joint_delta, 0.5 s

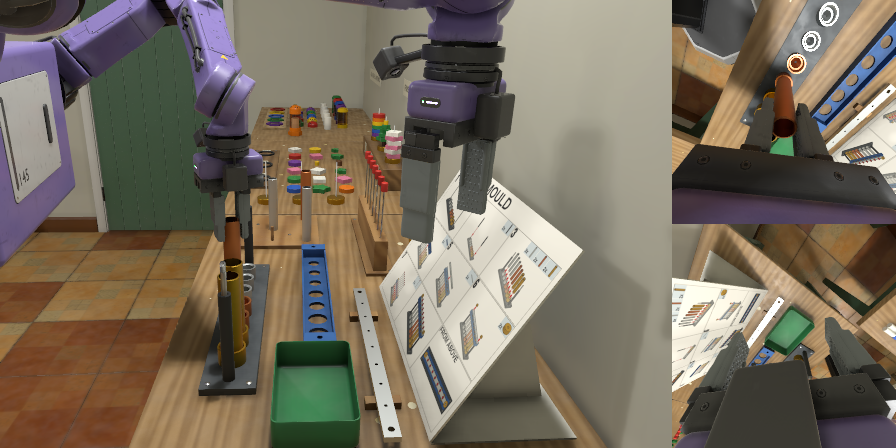R joints 135 31 32 63 104 104 -153, 602 -350 329, 0 0 -100, -77 -64 0, 94. L joints 127 13 59 110 -39 -74 25, 393 -2 184, 0 1 -100, 96 27 0, 26. Torso joints 761. Base. Camera 408 -809 498, 17 92 -35, 98 -18 2

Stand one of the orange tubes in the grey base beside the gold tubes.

R499500500499500500499500 L474472488481469533500489
